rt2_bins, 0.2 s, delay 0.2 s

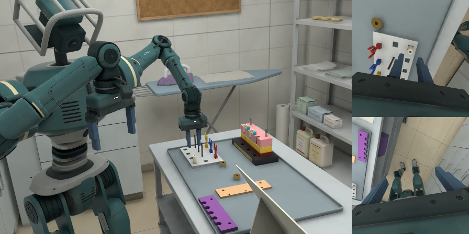R 396 -128 1230, 0 0 -100, 0 -100 0, 110. L 226 432 958, 0 0 -100, -60 -80 0, 31. Base. Camera 1064 -689 1573, -60 73 -33, 78 62 -6

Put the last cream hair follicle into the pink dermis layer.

0 128 128 128 128 128 128 0 128 128 124 128 128 128 184 128 128 128
